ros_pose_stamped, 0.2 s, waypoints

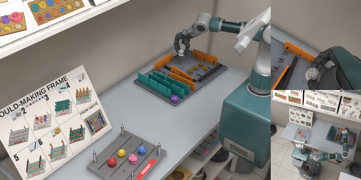R 611 -413 121, 0 -2 -100, 99 -16 0, 27, tips 15 25 124, 24 66 126, 6 68 125, -10 42 56, -22 41 51. Base. Camera -220 868 1034, 53 -59 -61, -75 -66 -1
pose: {position: {x: 0.6108, y: -0.4127, z: 0.1210}, orientation: {x: 0.762, y: 0.648, z: -0.006, w: 0.005}}
gripper: {position: 0.0267}
thumb: {thumb_x: 0.0150, thumb_y: 0.0253, thumb_z: 0.1239}
index: {index_x: 0.0236, index_y: 0.0661, index_z: 0.1255}
middle: {middle_x: 0.0063, middle_y: 0.0678, middle_z: 0.1249}
ring: {ring_x: -0.0102, ring_y: 0.0424, ring_z: 0.0559}
little: {little_x: -0.0219, little_y: 0.0414, little_z: 0.0508}
base: {forward: 0.0000, left: 0.0000, turn_left: 0.000}

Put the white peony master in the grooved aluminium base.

pose: {position: {x: 0.5897, y: -0.3515, z: 0.1206}, orientation: {x: 0.727, y: 0.687, z: -0.005, w: 0.001}}
gripper: {position: 0.0117}
thumb: {thumb_x: 0.0159, thumb_y: 0.0362, thumb_z: 0.1213}
index: {index_x: 0.0228, index_y: 0.0606, index_z: 0.1243}
middle: {middle_x: 0.0063, middle_y: 0.0633, middle_z: 0.1238}
ring: {ring_x: -0.0105, ring_y: 0.0421, ring_z: 0.0562}
little: {little_x: -0.0214, little_y: 0.0413, little_z: 0.0509}
base: {forward: -0.0002, left: -0.0002, turn_left: 0.000}
